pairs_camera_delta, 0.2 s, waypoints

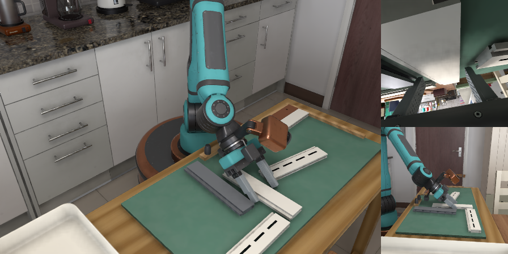R 181 156 867, 53 84 -12, 73 -38 56, 68. Camera 1377, -1 -84 -55

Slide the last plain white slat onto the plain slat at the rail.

position x=+1 y=+1 z=+1 rotation rx=-0.1 ry=+0.0 rz=+0.0
